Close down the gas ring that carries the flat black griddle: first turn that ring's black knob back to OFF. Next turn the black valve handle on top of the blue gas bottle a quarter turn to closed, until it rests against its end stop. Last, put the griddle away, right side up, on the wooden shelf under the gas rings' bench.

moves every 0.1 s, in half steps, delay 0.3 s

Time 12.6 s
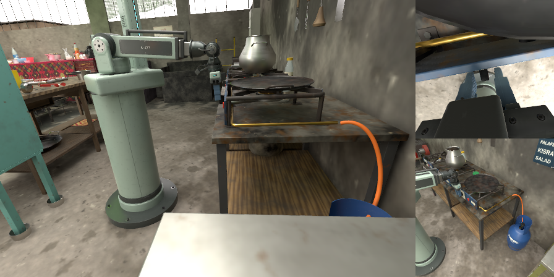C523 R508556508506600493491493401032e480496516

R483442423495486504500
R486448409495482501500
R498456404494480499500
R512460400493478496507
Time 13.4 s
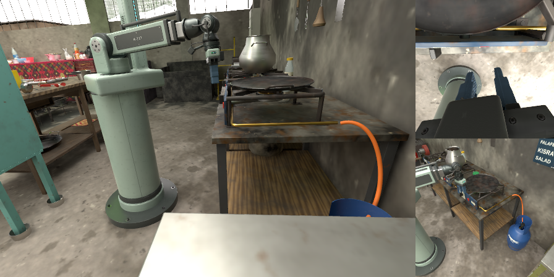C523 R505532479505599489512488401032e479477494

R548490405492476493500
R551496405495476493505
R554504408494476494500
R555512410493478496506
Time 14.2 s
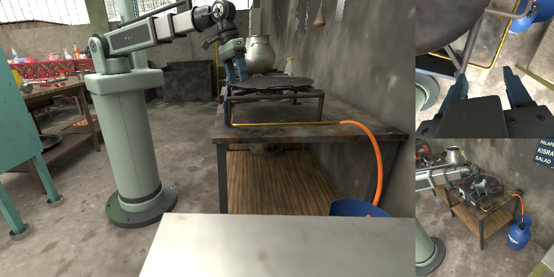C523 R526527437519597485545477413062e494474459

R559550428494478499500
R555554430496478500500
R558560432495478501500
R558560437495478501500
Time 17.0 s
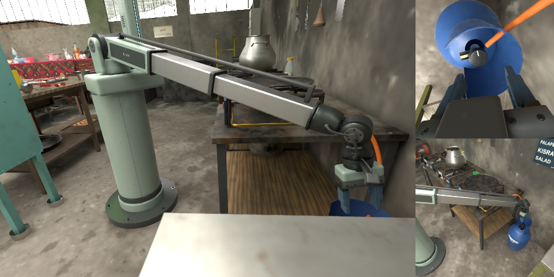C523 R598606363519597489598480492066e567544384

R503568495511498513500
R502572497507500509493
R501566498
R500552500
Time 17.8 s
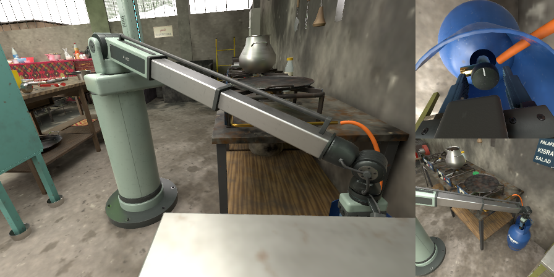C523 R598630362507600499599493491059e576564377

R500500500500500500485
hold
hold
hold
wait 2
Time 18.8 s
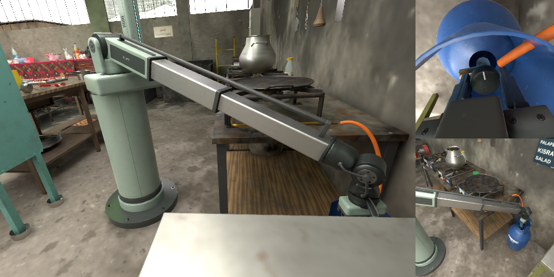C523 R598631362507600499599493491048e576566377

R498500499504568500500
R498500499504578500500
R497500501506584501500
R497500501509588501500
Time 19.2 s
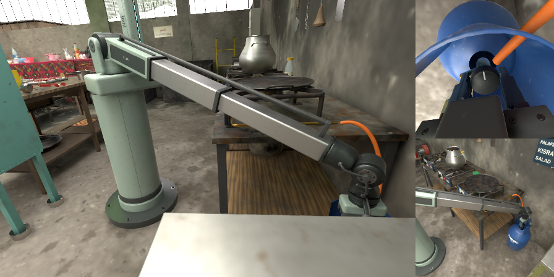C523 R599631362507600499594493467048e576566377

R497500501509584501500
R497500501508580502500
R497500501508576502500
R497500501508564502500
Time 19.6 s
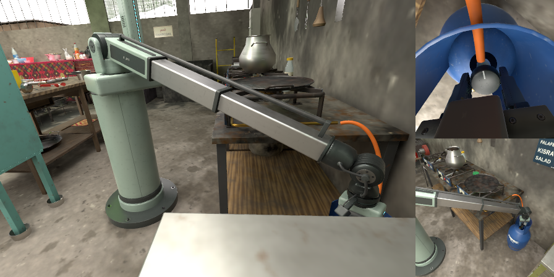C523 R599631361508600498557494418048e575566377

R497500501506550501500
R496502502504538500500
R496502502504526500512
R496502502504514500500
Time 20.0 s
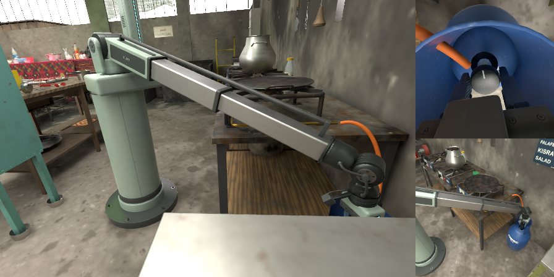C523 R599631361507600498506498400048e576566377

R499500502
hold
hold
hold
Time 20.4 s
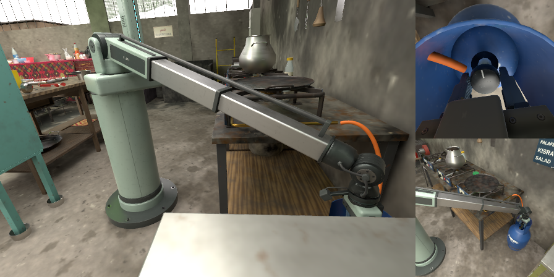C523 R598631361507600498486499401048e575566377

hold
hold
R500488500
R500472500
R500448500
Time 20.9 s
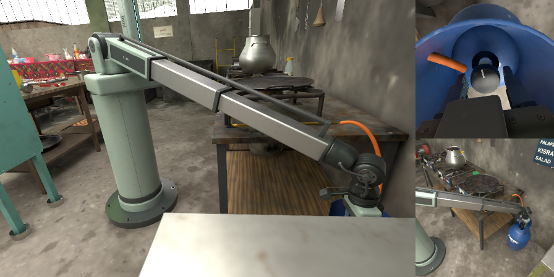C523 R598631361507600499485500401060e576566377

R499428502
R493410505503502499500
R486406513504504498500
R471410522507506495500
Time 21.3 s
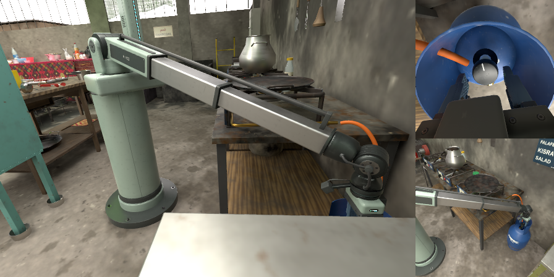C523 R598622361507600499485500401060e575560377

R456420535514508492500
R443428546518510490500
R434436554519512488500
R429436558520512486500
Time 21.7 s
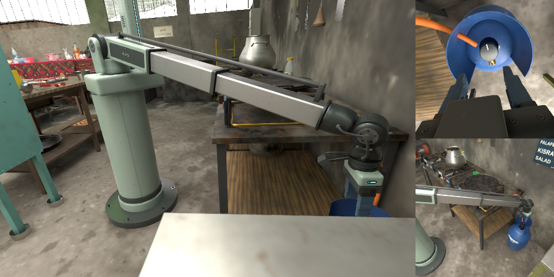C523 R593602365510599503481505402060e571542378

R429438558521512484500
R430438556521514487500
R430436556521514487500
R429434558521512487500
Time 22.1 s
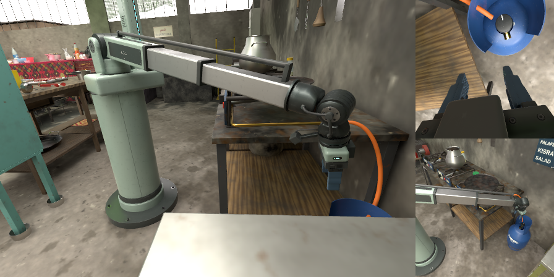C523 R579588377520597516474521406060e552529383

R430438556521512487500
R431436559522512485500
R433438558520512486500
R433436556520514486500
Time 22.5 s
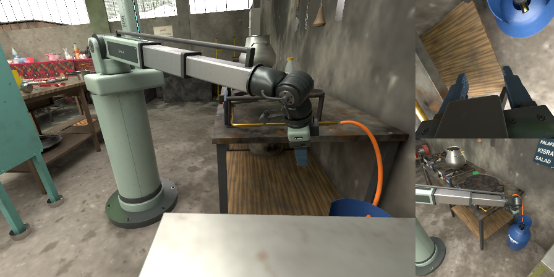C523 R563574389532590529468539414060e530519389

R432434560522514485496
R435436559521512487500
R439436561520512486494
R440432567522514485500
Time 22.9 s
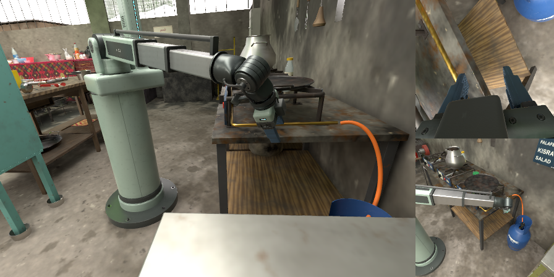C523 R548559402545581538464556425060e507510397

R443432569522512485497
R452432574522512485500
R460436576522514485500
R465436584522514485500
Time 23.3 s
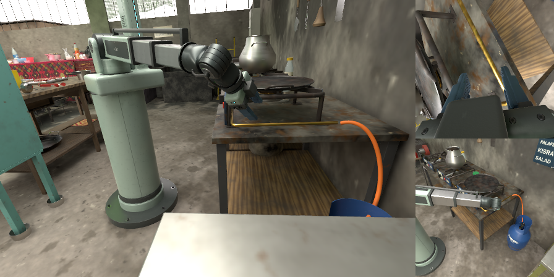C523 R534544416557568545464571439051e487503408

R470440587522514485500
R474450592523514484500
R476462597523514484497
R479482599524514486500
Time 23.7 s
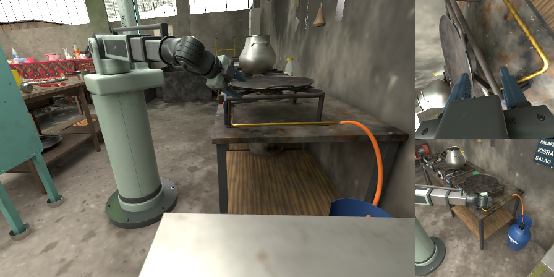C523 R525530434569554549467583456051e471498423

R481502596523514488500
R485520581520512489500
R487530569517510491500
R493528544510506494500
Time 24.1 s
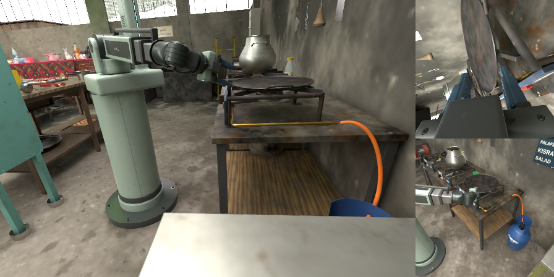C523 R520523456579536549473593475051e458499443

R497520526505502496500
R498512511
R500506504500500500500
hold
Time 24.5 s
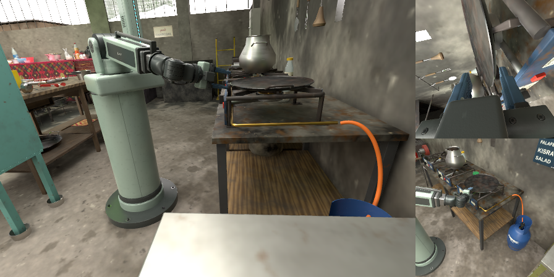C523 R517529468584526547477596487048e452508458

R500500500
R500500500
R510502503500502500500
R524506507500506500500
R541512510500508500500
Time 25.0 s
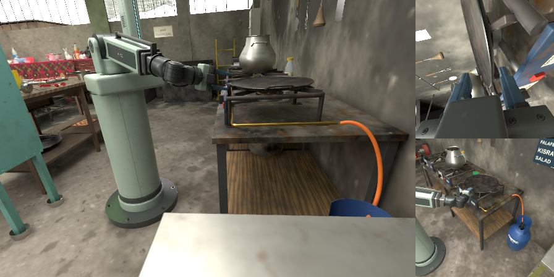C523 R517530469585526547478597488048e451510460

R556518514500510500500
R563518518500512500500
R562518520500512500500
R554516518500510500500
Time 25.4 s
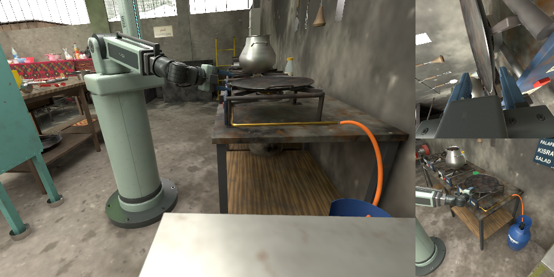C523 R522531471586526544477597488048e455511462

R544512516500508500500
R536510514
R531508511500504500500
R521506508500504500500
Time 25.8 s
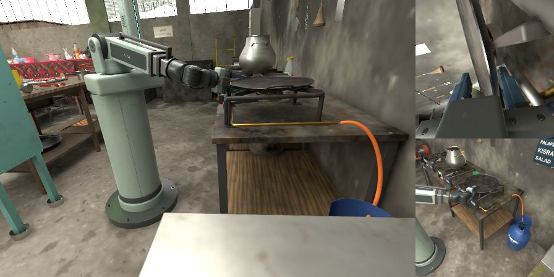C523 R536535475590526536476597490048e465514469

R513504505
hold
hold
R500500500500500500460
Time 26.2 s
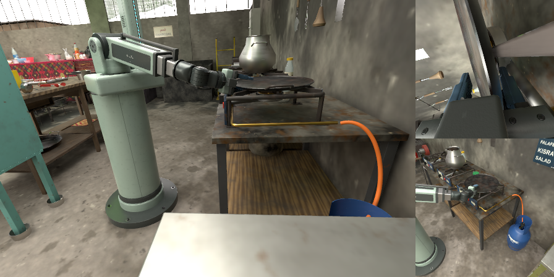C523 R542537478591526533476597491048e470516472

R500500500500500500460
R500500500500500500460
R500500500500500500460
R500496500502500501465
hold
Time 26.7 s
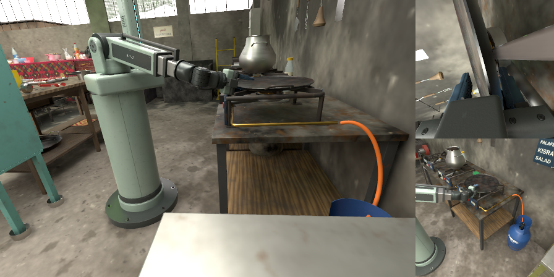C523 R543538478591526533476597491043e471516472

hold
hold
R500504500
R500496500496500511500
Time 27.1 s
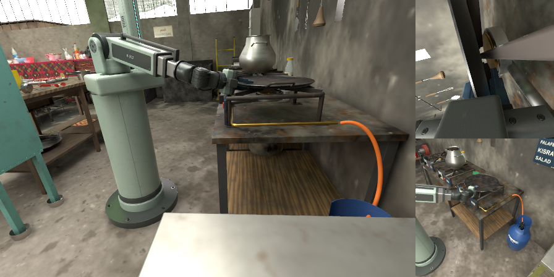C523 R543537478591523533478597492019e470517472

R502484501
R505466503495500513500
R510448503495500513500
R513430505497500510500
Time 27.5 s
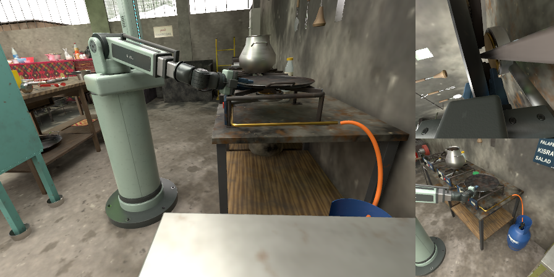C523 R543536478592522533479597493018e470517472

R517414507496500507500
R520408509495500509500
R523412509496498507500
R523414509496498507500
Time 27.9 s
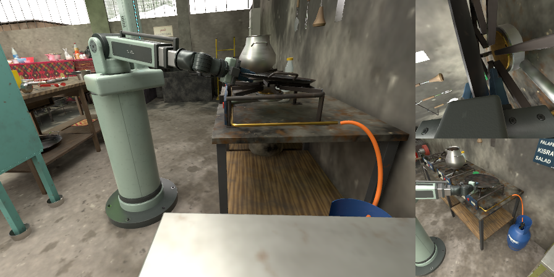C523 R545526478589533532469594490019e473504473

R519412507496498507500
R512408503498500499500
R502410501500500496500
R489412498501500494500
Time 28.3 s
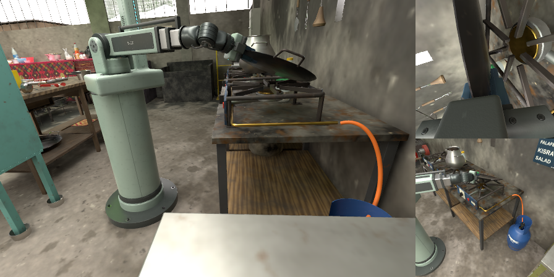C523 R550508480584544530458590486021e479483475

R482426494501500494500
R482448494
R486466496
R494482499503500490500
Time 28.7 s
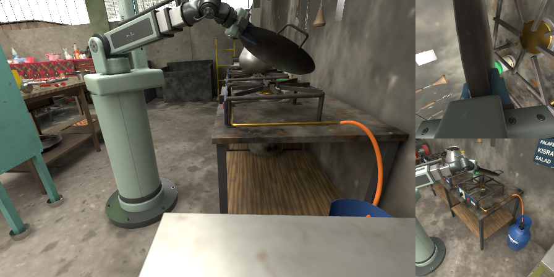C523 R550490480581552529451586483023e482465475

R498488499
hold
hold
R491490492
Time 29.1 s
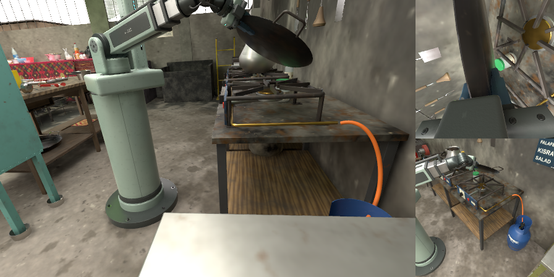C523 R547484479580553529450585483023e479459475

R478490482502502492500
R459488467501506494500
R445488456501506494500
R429488442501508494500
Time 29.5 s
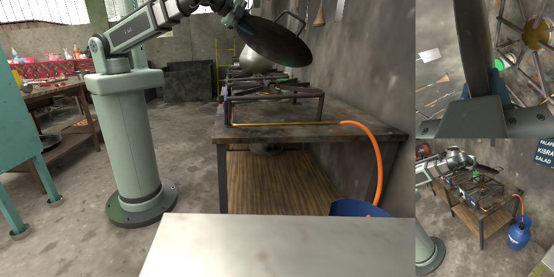C523 R546483478580552529450585483023e479459474

R419486436501510494500
R413486431500510493500
R415486432500510493500
R414488429500510493500
